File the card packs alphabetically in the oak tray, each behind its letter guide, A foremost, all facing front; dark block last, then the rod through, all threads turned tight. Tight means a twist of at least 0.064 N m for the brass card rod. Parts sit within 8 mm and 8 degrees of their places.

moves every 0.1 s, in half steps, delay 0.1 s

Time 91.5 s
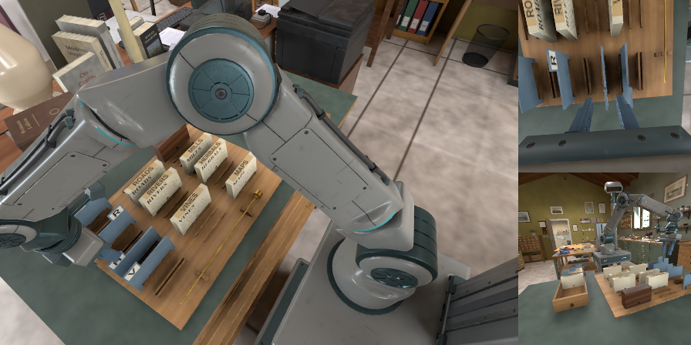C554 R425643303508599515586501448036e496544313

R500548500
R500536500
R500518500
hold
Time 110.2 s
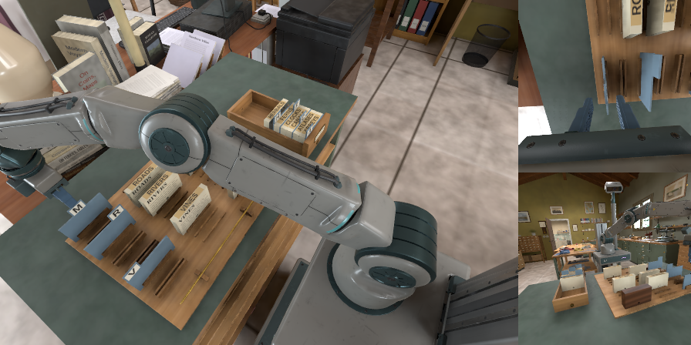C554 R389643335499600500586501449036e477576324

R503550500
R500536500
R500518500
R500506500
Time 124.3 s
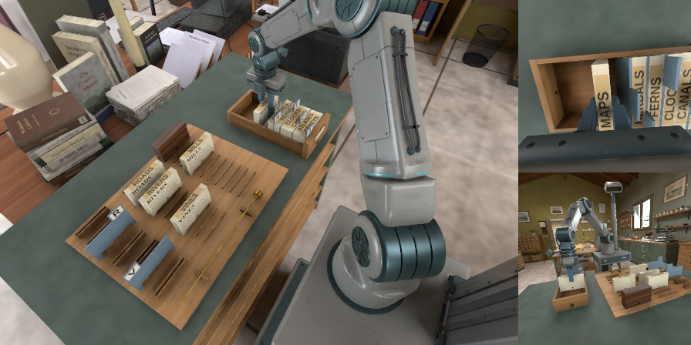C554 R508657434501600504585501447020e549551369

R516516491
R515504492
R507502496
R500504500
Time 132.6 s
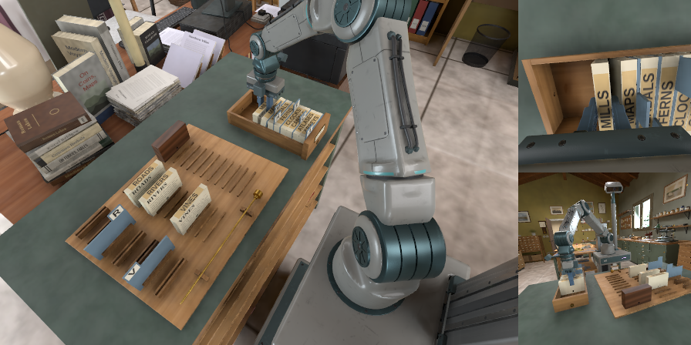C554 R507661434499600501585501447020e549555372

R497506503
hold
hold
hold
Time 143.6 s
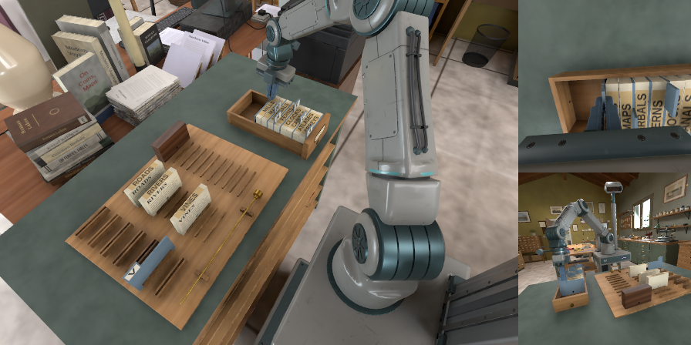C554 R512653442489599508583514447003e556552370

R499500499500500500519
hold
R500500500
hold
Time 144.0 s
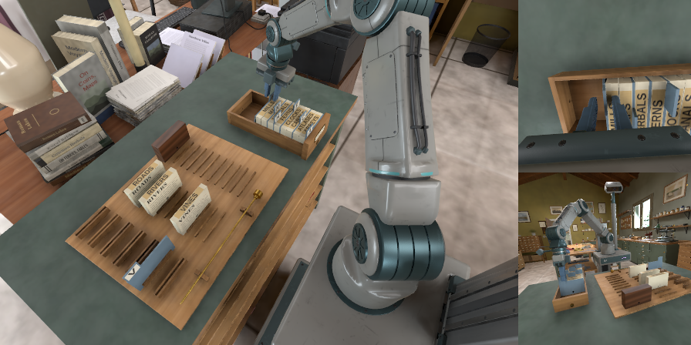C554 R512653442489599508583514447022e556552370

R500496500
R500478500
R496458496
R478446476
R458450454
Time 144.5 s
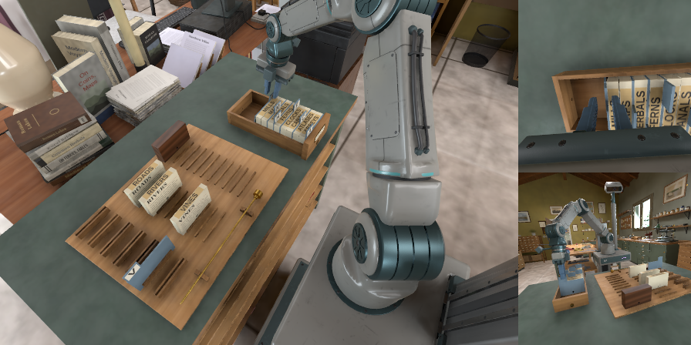C554 R512649442489599508583514447022e556550369

R439470434497500497500
R428490422497500497522
R424502417497498497500
R425502415497498497500
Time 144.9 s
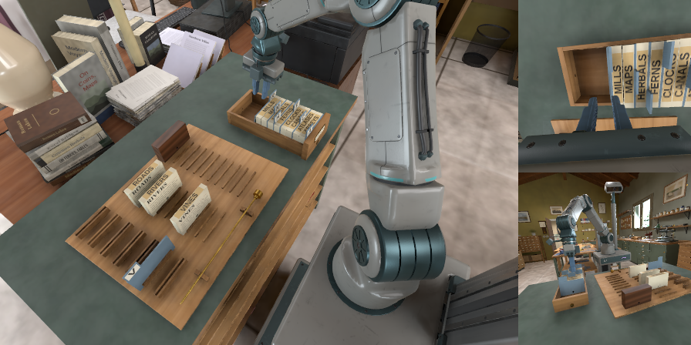C554 R501643429490599507584513447023e551543362

R425502415497498497500
R423502416497500497500
R424502417497500497500
R424502417497498497500
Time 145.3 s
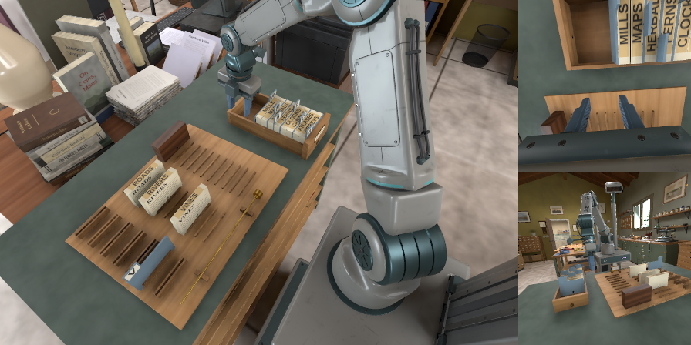C554 R485643412492599506584510447044e543539355

R424502417497498497500
R423502416496498496500
R423502416
R423502416497500497500
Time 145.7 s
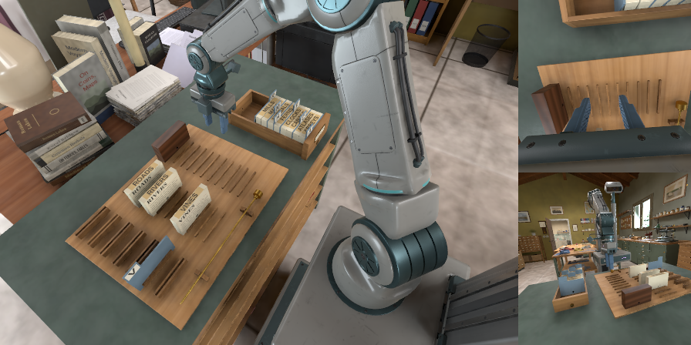C554 R470644394494600504585507448044e534538349

R424502417497500497500
R424502417497498497500
R424504417497498497500
R424504417
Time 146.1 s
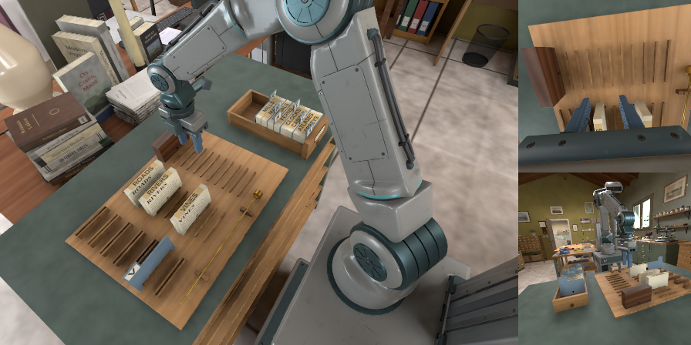C554 R454644377496600502585504448044e524538344

R426502419497500497500e453518484
R431502425
R447502442499498499500
R465502462
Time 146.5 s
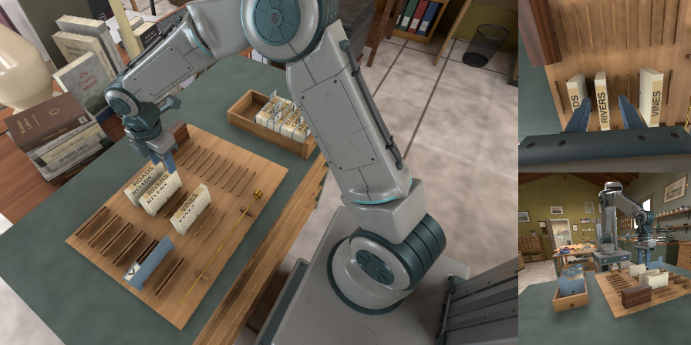C554 R439645360498600501586502448044e514542340

R482500481
hold
hold
hold
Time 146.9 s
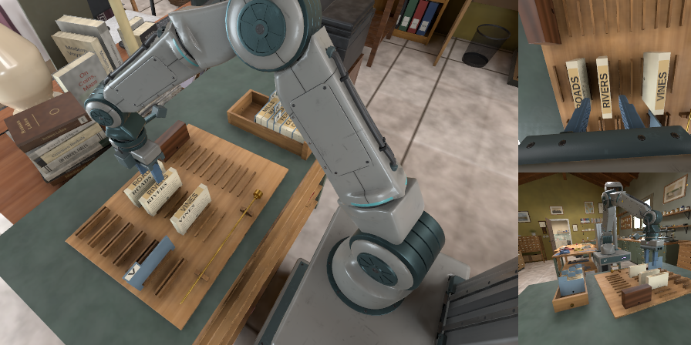C554 R434645354499600500586502449044e510543339

hold
R500520500499500499500
R500540500
R500560500
R500562500499500499500
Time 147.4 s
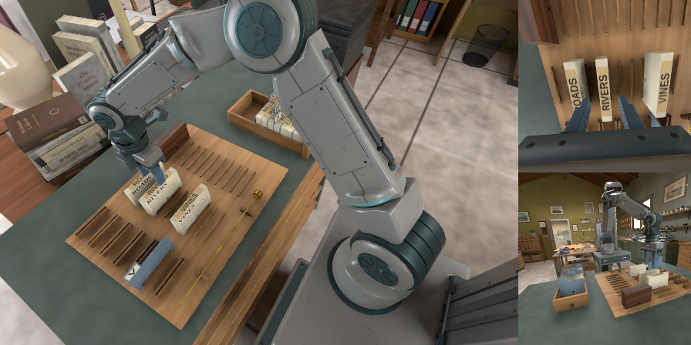C554 R434649354499600500586501449044e509545340

R503556500
R501542501
R500522500
hold
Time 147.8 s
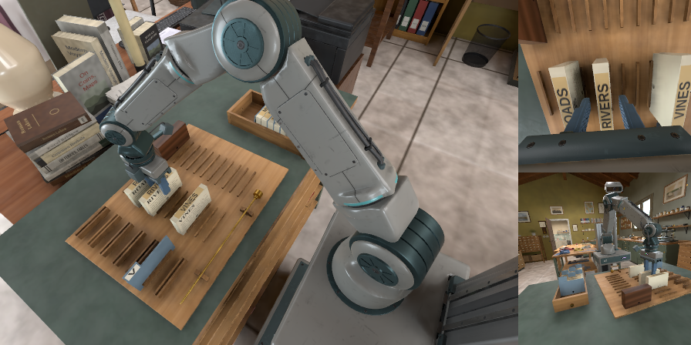C554 R434660354500600499586499449044e505550342

hold
R501500501500500500460
R501500501500500500460
R500500500500500500460
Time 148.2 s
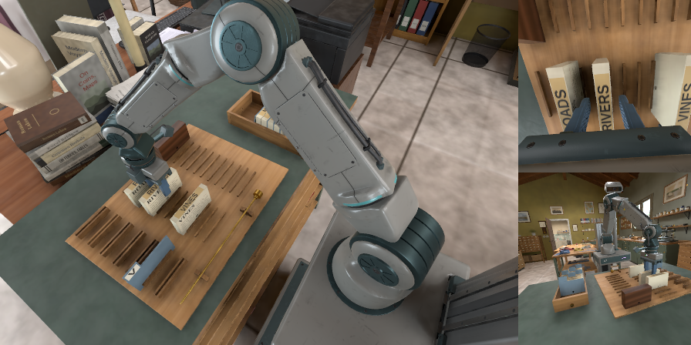C554 R434661354500600499586500449042e504551342

R500500500500500500480
R500496500
R500476500
R504456504
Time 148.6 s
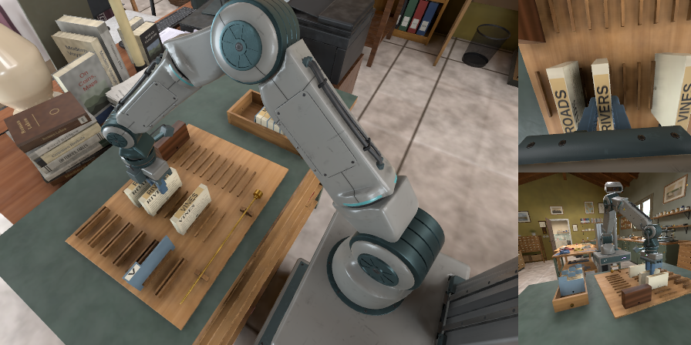C554 R434661354500600499586500449020e504550342

R523446528
R544450557501500499500
R562464579501502499500
R568478587501502499500
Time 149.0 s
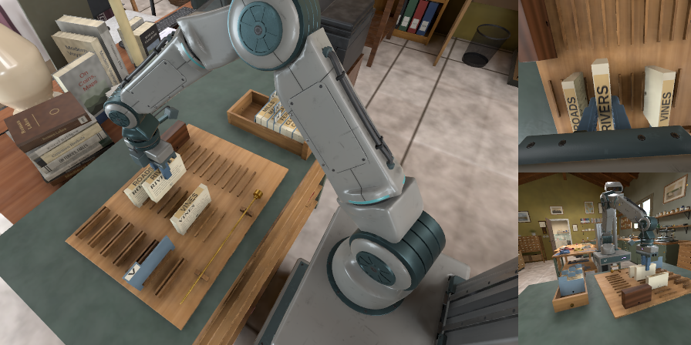C554 R440650362500600500586500449020e510546343

R570488588
R571490590504500499500
R571490590
R571488590503502497500
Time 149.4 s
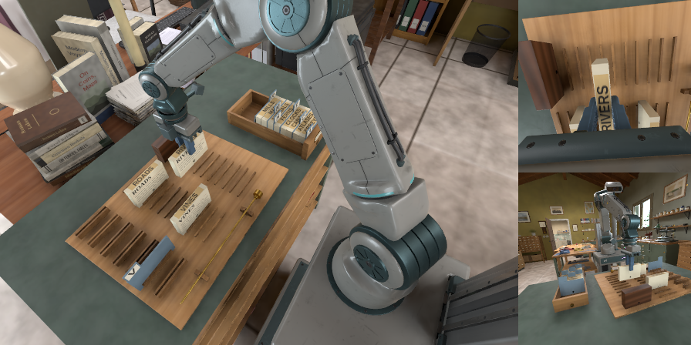C554 R454648381501600502586500449020e520543348

R568488589
R568488589501502499500
R570488591504500499500
R571488590
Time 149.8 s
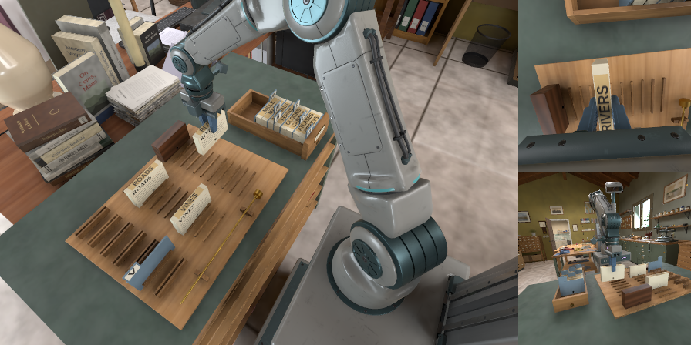C554 R468646400502600503585500447020e528543353

R570490591
R568492589501502499500
R570496588503502497500
R570500588504502499500
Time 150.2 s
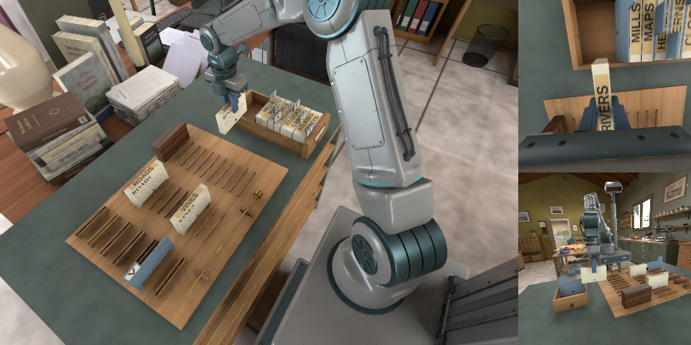C554 R483644419503600505585500447020e535545359

R568506587504502499500
R563508581504502499500
R547508563
R531504542
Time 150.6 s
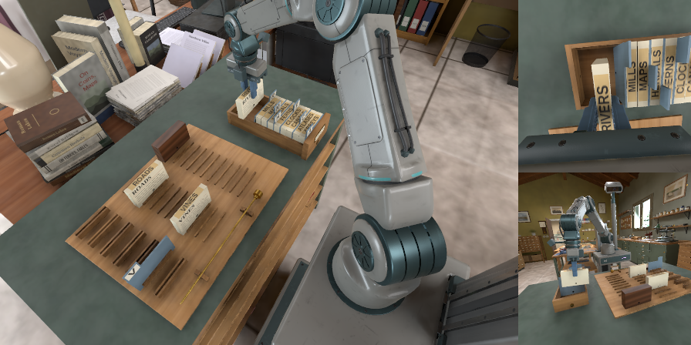C554 R496645436504600507584501446020e540550366

R516502521501500499500
hold
hold
hold
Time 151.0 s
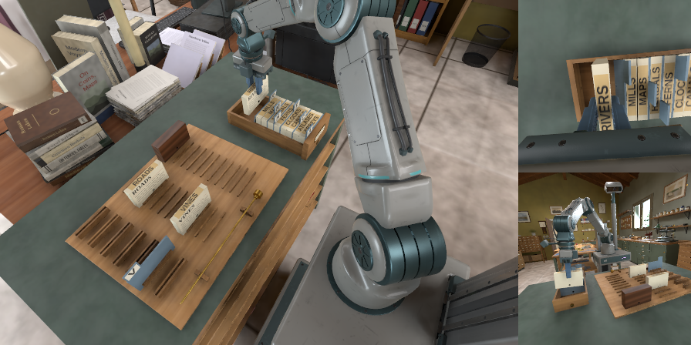C554 R499646440504600508584500446020e542553369

R499508496
R496518493
R495524491
R496526493
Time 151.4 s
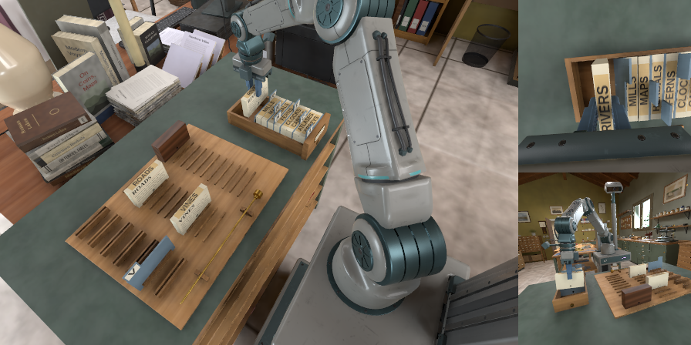C554 R498648439504600508584501446020e541553369

R499530499497498503500
R500536503493498507500
R503542503488500508500
R507544499490500507500
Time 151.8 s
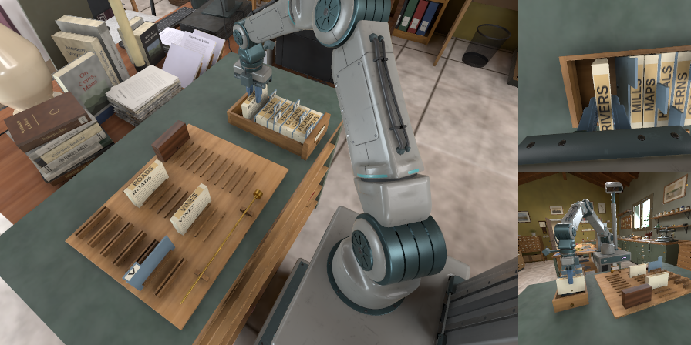C554 R498655439502600505584501447020e541556371

R515532492
R523514487499500501500
R520504487
hold
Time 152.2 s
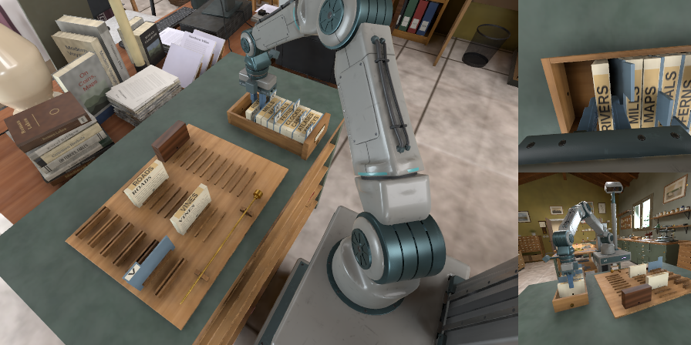C554 R502661438500600501584501446020e544559374

R500504500
R499508501
hold
R497502500
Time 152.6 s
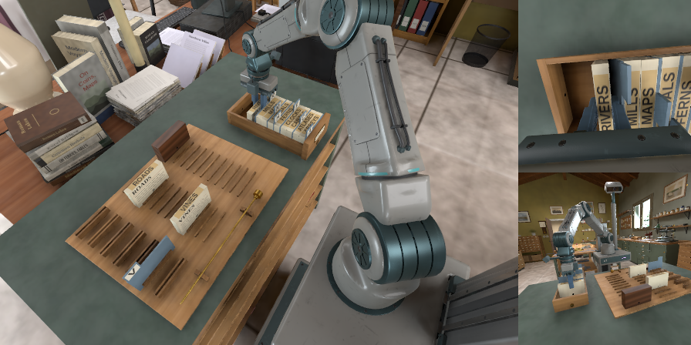C554 R502661438500600501585500447020e545559374

hold
hold
R499502501501500501510
R499502501501500501505
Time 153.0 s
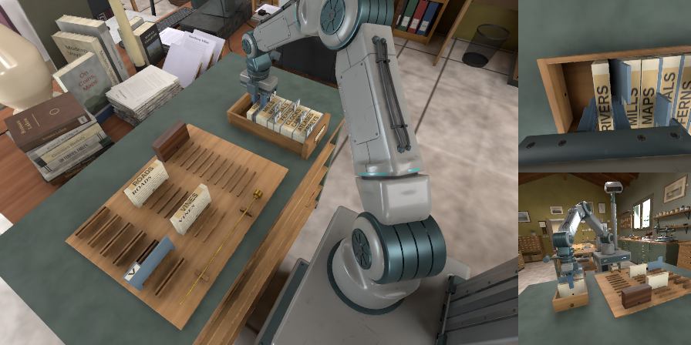C554 R502661438500600500585501447020e545559374

hold
R501500499
R501496499
R497480494
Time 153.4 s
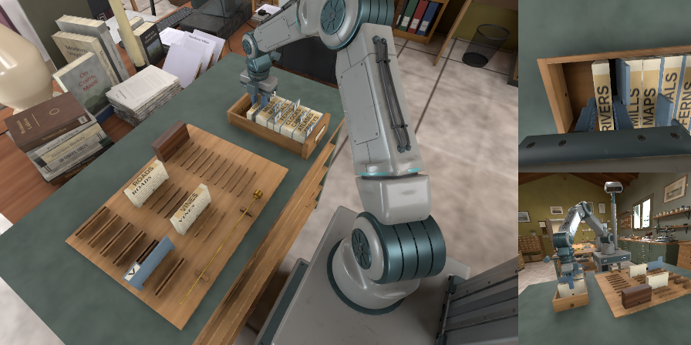C554 R502662438499600501585501447025e545559374

R493458490
R487430482
R483414475e506458468
R462424459e496458466
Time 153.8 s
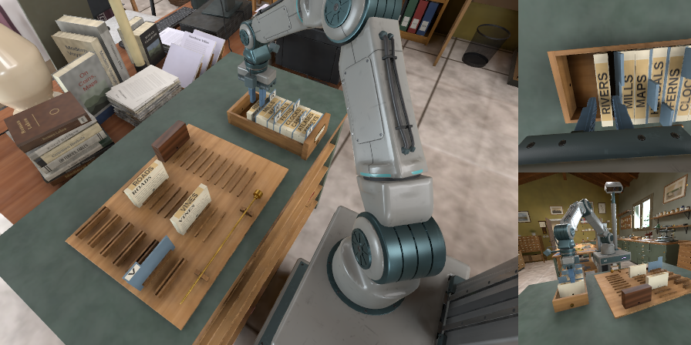C554 R500652435499600501585501447025e545554371

R443450441499500499519
R425478430
R420494427
R418500426
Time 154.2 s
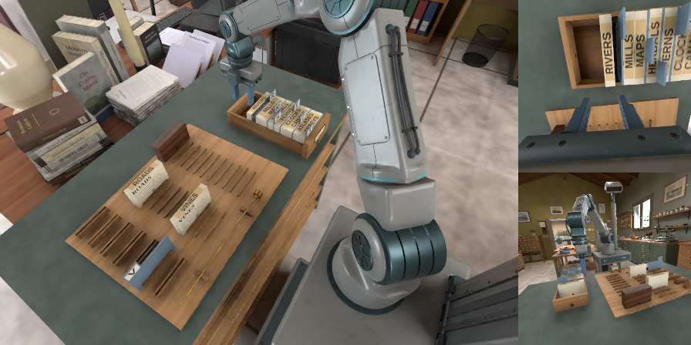C554 R488642423500600501585501447044e542547363

R418502426
R418502426499498501500
R418502426
R418502426
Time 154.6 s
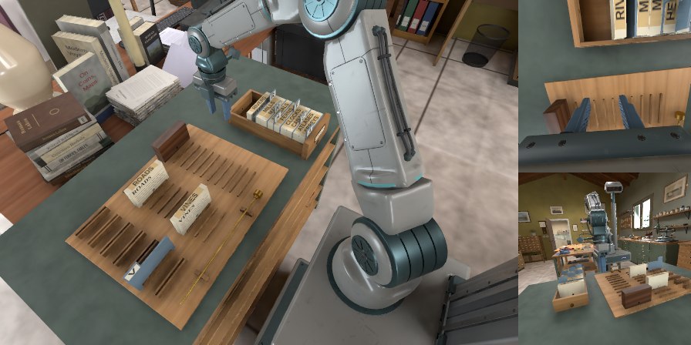C554 R471643407499600500585501447044e534545358

R418504426
R418504426500498500500
R418502426
R418502426
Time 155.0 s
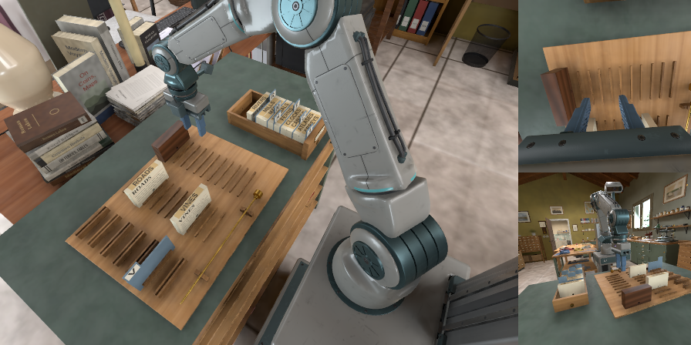C554 R454644391499600500585501448044e524545353

R418502426
R418504426
R418504426500498500500
R421502429
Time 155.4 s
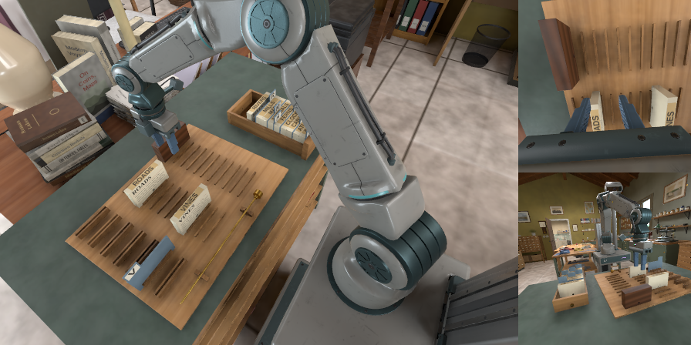C554 R438644375499600500586501448044e514547348

R426502434
R441502448
R461502463
R481500482
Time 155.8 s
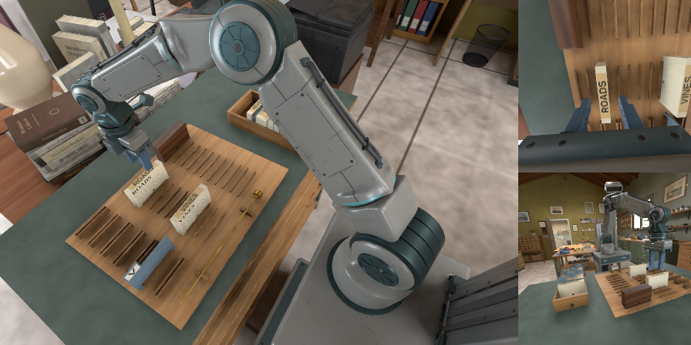C554 R424645363499600500586501449044e504551343

hold
R500500500
hold
R500502500
R500518500
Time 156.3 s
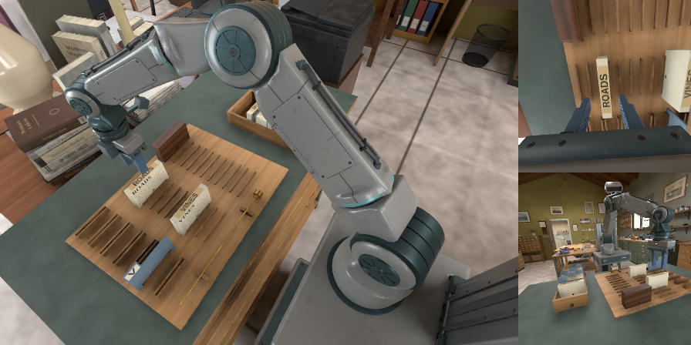C554 R423645361499600500586501449044e502552342

R500538500
R500558500
R500564500
R503558500
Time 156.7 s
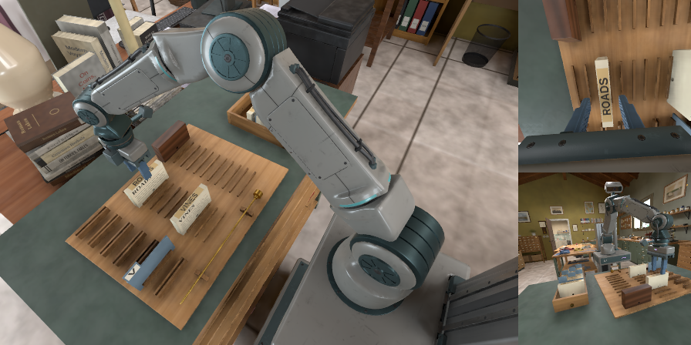C554 R423653361499600500586501449044e500555343

R501542501
R501524501
hold
hold
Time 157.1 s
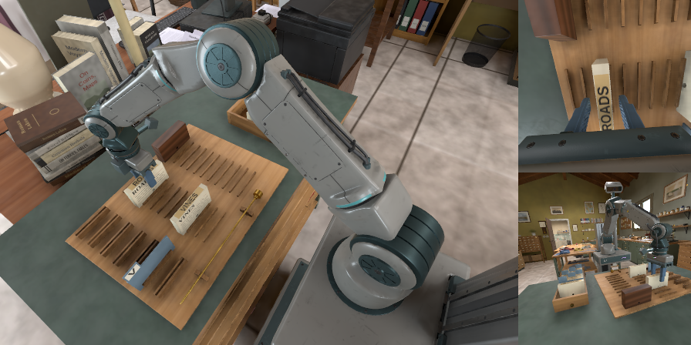C554 R423661361499600500586501449044e498559345

R500498500500500500460
R500500500500500500460
R500500500500500500464
hold
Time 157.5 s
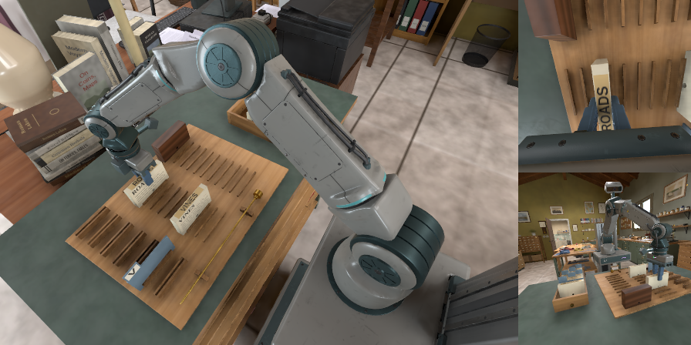C554 R423661361499600500586501449019e498559345

R500498500
R500480500
R503456503
R523444525
R547448552501500499500
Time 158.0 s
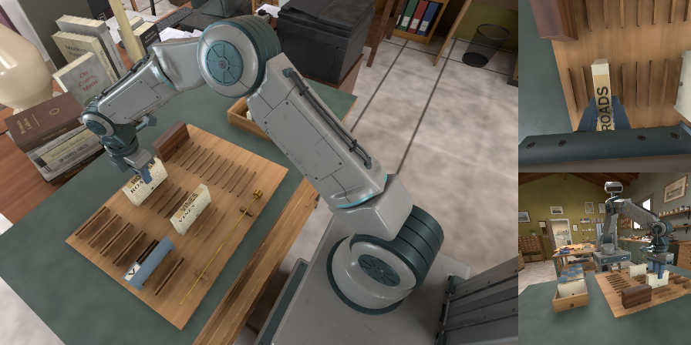C554 R423657362499600500586501449020e499557344

R566464575
R574478581501500499500
R578488583501502499500
R577488584503502497500
